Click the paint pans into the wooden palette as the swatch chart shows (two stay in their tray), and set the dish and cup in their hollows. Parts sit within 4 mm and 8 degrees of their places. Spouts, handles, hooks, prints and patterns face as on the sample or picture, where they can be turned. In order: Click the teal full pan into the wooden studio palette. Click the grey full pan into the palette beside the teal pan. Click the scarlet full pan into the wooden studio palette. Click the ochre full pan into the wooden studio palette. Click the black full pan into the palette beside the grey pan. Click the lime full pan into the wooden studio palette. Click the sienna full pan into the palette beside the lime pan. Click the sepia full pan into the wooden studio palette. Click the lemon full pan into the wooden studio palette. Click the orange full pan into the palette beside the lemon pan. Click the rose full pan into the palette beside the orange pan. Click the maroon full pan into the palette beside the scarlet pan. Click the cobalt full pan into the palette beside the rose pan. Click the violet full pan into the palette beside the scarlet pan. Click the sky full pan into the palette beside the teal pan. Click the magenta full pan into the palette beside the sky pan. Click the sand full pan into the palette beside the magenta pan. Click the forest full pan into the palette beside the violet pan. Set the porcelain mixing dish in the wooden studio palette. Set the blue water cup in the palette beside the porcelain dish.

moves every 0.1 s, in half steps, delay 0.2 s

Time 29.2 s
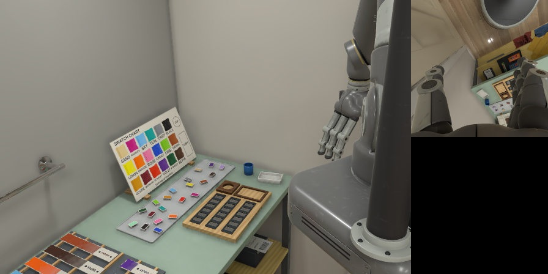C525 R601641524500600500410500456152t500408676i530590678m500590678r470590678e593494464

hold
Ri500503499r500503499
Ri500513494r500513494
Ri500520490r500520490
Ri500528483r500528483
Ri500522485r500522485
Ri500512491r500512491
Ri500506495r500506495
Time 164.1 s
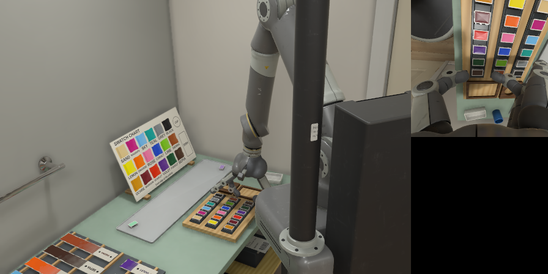C525 R524699549490599506413488547045t500467660i530616665m500535665r470611668e545538512

R523500545498488498500i500505496m500513501r500506494
R525500544500488496500
R525500544500488496500t500498499
R523500545500488498500i500502498r500502498e505514518
R523500545500488498500t500499500
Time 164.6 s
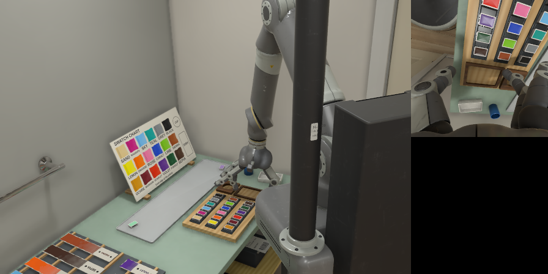C525 R531698562492600503407491536105t500435676i530623659m500564678r470623658e547541517

R523500545500488498500
R523500545500488498500i500503497
R523500547500488498500
R523500545500488498500
R523500545500488498500
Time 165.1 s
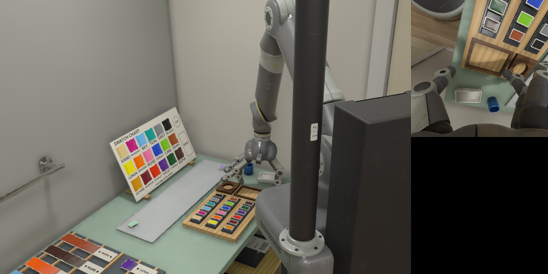C525 R537698575493600502403493524106t500434676i530622659m500564678r470624657e550545522

R523500545500488496500
R525500544500488496500
R523500545502486498500
R523500545502488498500
R523500545500488498500
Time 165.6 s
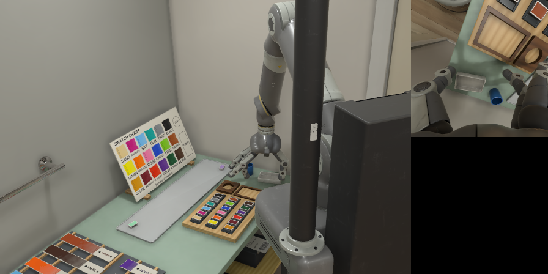C525 R544698587496600500401496512106t500434676i530622659m500564678r470624657e553550528

R523502543500488498500
R521504541500490498500
R518506533500490498500
R509510521
R505512510502498500500
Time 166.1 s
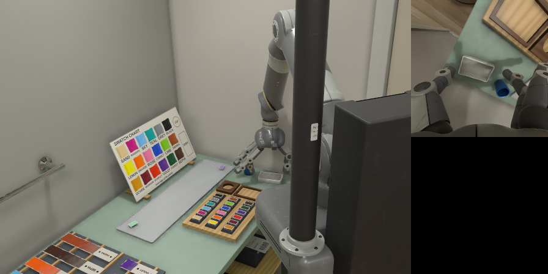C525 R550699599498600499400498501106t500434676i530622659m500564678r470624657e556555533

hold
R500502500
hold
hold
R500506500
R500514498
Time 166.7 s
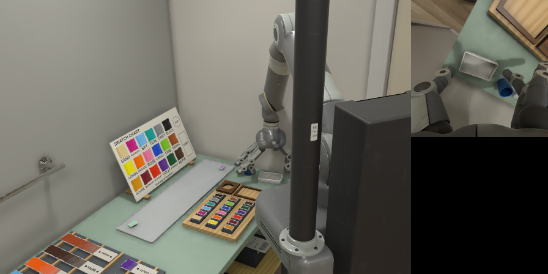C525 R551701601498600500400498499106t500434676i530622659m500564678r470624657e557558535

R500520498
R500522500
R500518500
R500512500
R500506500
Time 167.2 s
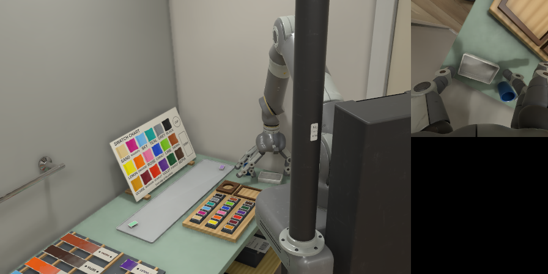C525 R551705601498600500400498499106t500434676i530622659m500564678r470624657e557560537

hold
hold
Rt500505500i500502498m500495500
R500502500
Rm500495500
Ri500503497m500495500
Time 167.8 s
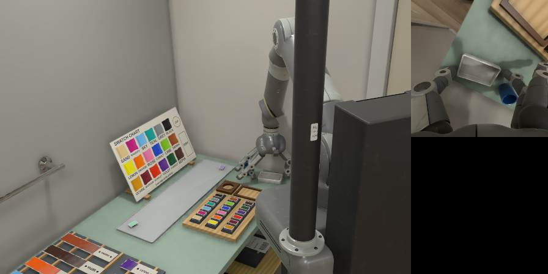C525 R551707601498600500400498499103t500436676i530622660m500562678r470624657e557562538

Rt500502500m500495500
Rt500502500m500495500
Rt500503500m500499500
Rt500501500m500497500r500500501
Rt500504500i500501499m500492500r500497503
Rt500506501i500496503m500489500r500493506
R500498500t500507500i500493506m500489499r500493506
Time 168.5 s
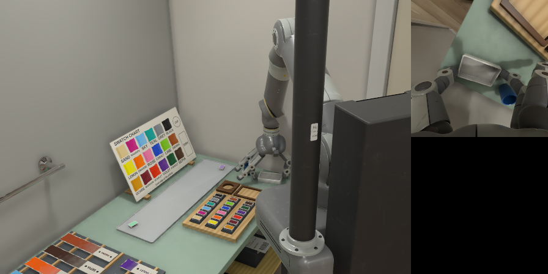C525 R551707601498600500400498499094t500439676i530621661m500556678r470625657e557562538

R500496500t500508500i500493505m500489499r500492506
R500490498i500495503r500492506
R500480498i500496503r500492506
R495466492500502500500i500493504r500492505e487476481
R485448481500504498500r500492505e482460467
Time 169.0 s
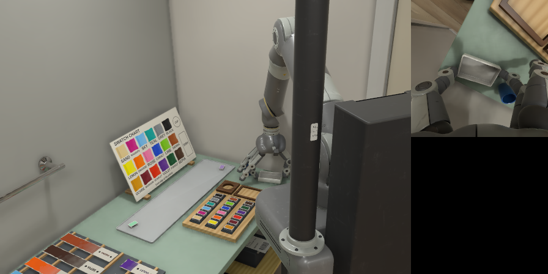C525 R551705601498600500400498499091t500439676i530610668m500554678r470613666e557561537

R474450464500506498500i500497502r500492505e481454461
R462470446500508500500i500496502r500492505e476460464
R456490439498512500500
R454498437498512500500
R456498437500510500500i500497501r500498501
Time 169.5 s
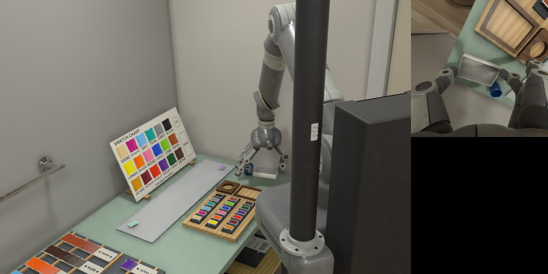C525 R544695591498600501400498505091t500440676i530603673m500554678r470601674e553551529

R456498437500510500500i500497501
R456504441498510500500i500496502
R460512446498510500500i500496502r500499500
R471516462498508500500
R485518479
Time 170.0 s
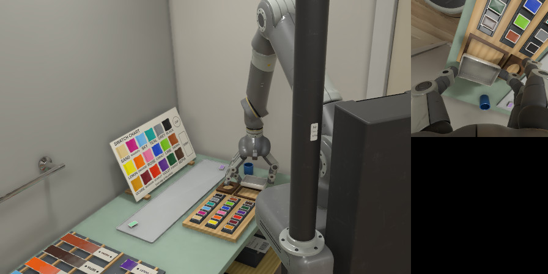C525 R532696574498600500401498515091t500440676i530597675m500554678r470599675e545545521

R495514492r500497501
hold
hold
hold
hold
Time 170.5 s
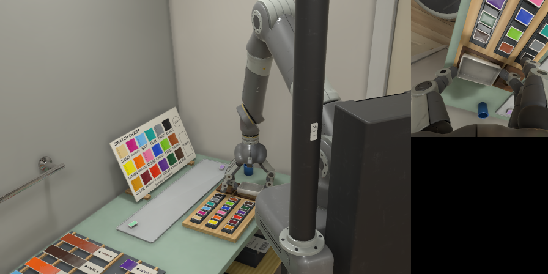C525 R529699570498600500402498518091t500440676i530595676m500555678r470595676e542546520

R500500500499504508500
R500502500495508512500
R502504502495506510500
R502506502497502508500
R502504502
R506502502
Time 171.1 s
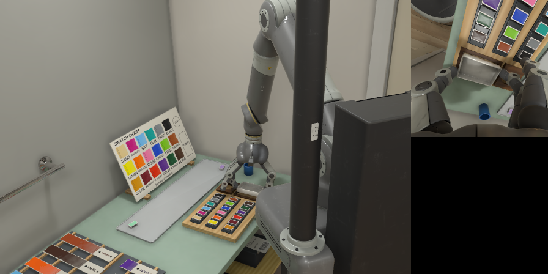C525 R529700570492600497403493522091t500440676i530595676m500555678r470595676e547546523

R504504500502500496500
R500506498504500494500
R496506498505500492500
R496506498505500490500
hold
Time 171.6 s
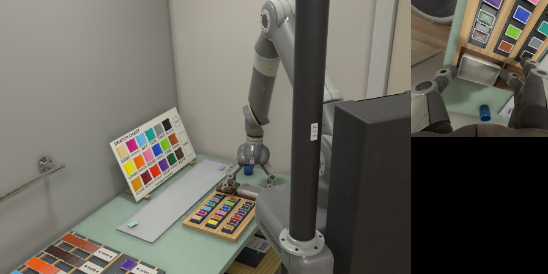C525 R529701570492600498403493522091t500440676i530595676m500555678r470595676e547547524

hold
hold
hold
R498502500
R498504500500500498500t500506500m500492500
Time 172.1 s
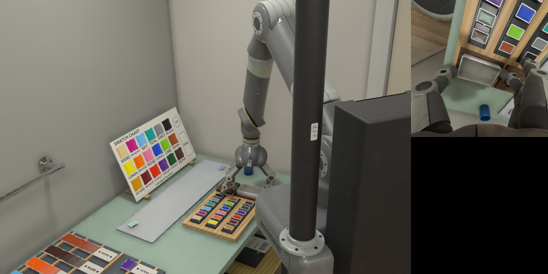C525 R529702570497600500402497522091t500440676i530595676m500554678r470595676e542547522

Rt500502500m500497500
Rt500499500m500501500
Rt500498500m500502500
hold
Rm500502500
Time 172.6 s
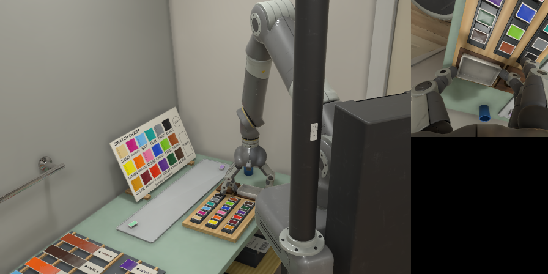C525 R529702570498600500402498522092t500439676i530595676m500555678r470595676e541548522

hold
Rt500499501m500503500
hold
R500500500m500504500
R500498500
R500490500m500505500
R500480500
R500472500i500504498r500504498
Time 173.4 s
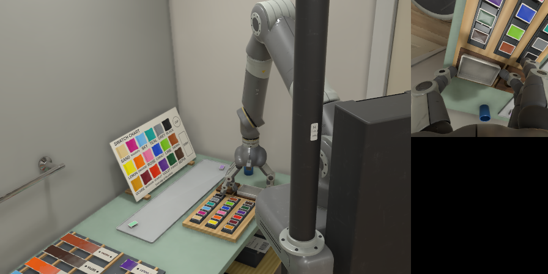C525 R529702570498600500402498522096t500437677i530595676m500557678r470595676e541547522

R500468502t500492499i500529480m500495500r500530481
R501478512500502500500t500499499i500529481m500487500
R501492522
R502500534500502500500m500488494
R503500540500504500500t500502500m500488487
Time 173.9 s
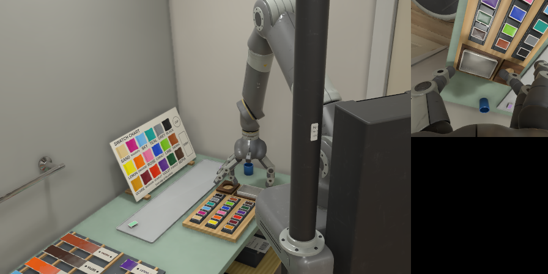C525 R529695571498600500403498522098t500433676i530617663m500555678r470618663e542544518

R503500544t500506500m500487484
R503500544500502500500t500511500m500490488
R503500544500502500500t500514500m500497494e495518516
R503500544502504502500t500513499m500498498e495518514
R503500544t500511495e499520516
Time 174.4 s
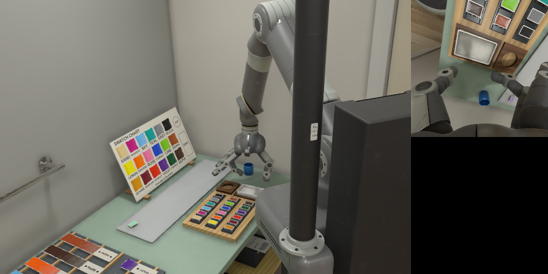C525 R530696583498600500403498525068t500441676i530625657m500533661r470625657e543548523

R503500544500502500500t500512489m500499500e501520518
R503500544500504500500t500511486
R503500542
R503500544502504500500t500503493
R503500544t500502495
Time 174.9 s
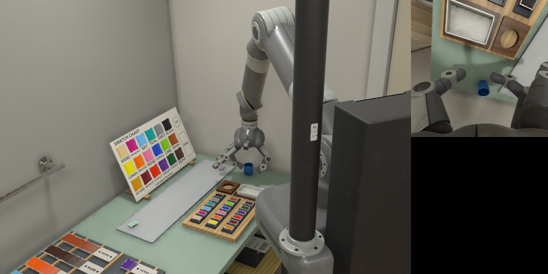C525 R530695595497600500404497528048t500461665i530625657m500532660r470625657e542554528

R503500544500502500500t500502497
R503500544500504500500t500503499
R503500544t500500503i500499501m500497499r500499501
R503500542502502502500t500501501i500500499m500501500r500500499
R502508538502502502500i500499500m500498499r500499501
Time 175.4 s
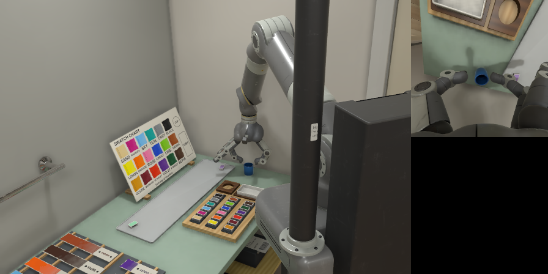C525 R531695606498600500405498531044t500464657i530625657m500532660r470625657e543560533

R502514534500502500500t500502498i500497503m500495498r500495504
R499518520500502500500t500503498i500494505m500494498r500493506
R501518510t500504498i500493505r500493506
Rt500500501i500506495m500505502r500504496
R500502500t500499501
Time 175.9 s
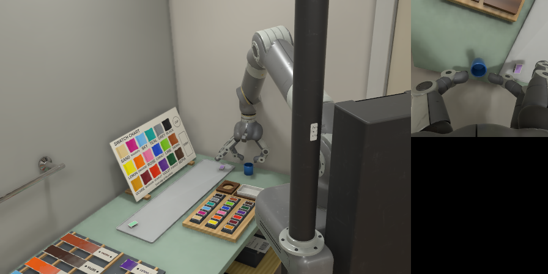C525 R531699616497600501406497533037t500466657i530618663m500527658r470619662e543568538

hold
hold
R500510500
R500520500r500501500
R500522500
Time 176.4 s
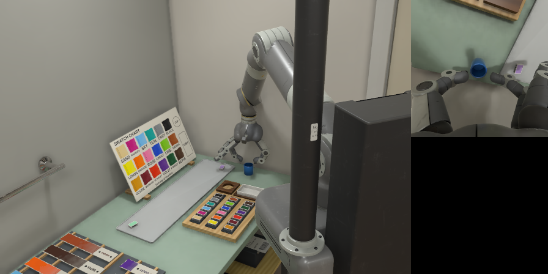C525 R531700616497600501406497533042t500466658i530623658m500532660r470624657e543569539

R500516500
hold
hold
Rt500506500m500496500
Rm500495500
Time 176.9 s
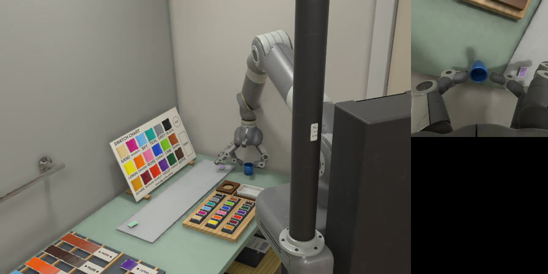C525 R531704616497600501406497533043t500466658i530623658m500532660r470625657e543571540

R500502500t500506500m500495500
Rt500504500m500495500
Rt500498500m500499500
Rt500500499i500500499m500497498r500499501
Ri500496504m500495498r500494505
R502498500t500502499i500493506r500491507
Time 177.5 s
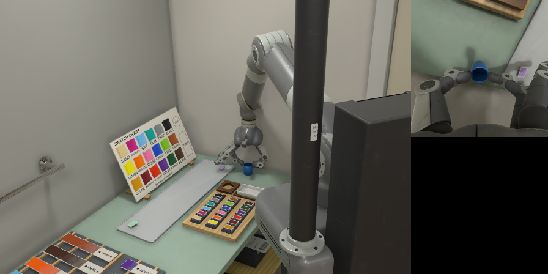C525 R531704616497600501406497533034t500470658i530623658m500528660r470625657e543571540

R502494500t500503499i500493505r500492507
R500486498i500494505m500496499r500492506
R498474496i500495504r500492506
R489456485t500503499i500494504
R480448469i500497502r500495503
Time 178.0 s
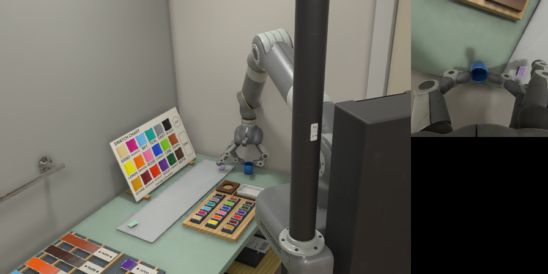C525 R531702616497600501406497533032t500471658i530614666m500526660r470614666e543570540

R467460450t500504499
R458480437r500497502
R453494431r500496502
R453498429e465470462
R453500429
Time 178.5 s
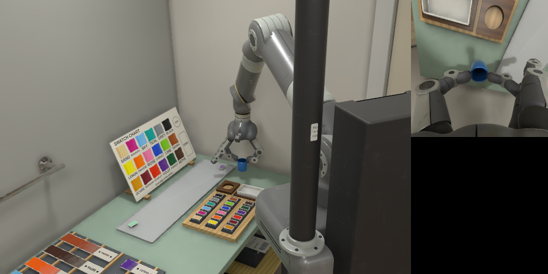C525 R523693604497600502406496533031t500471658i530607671m500526660r470607670e540559531

R453502431m500495498r500497502
R458504439
R465506448
R478510465
R491510485
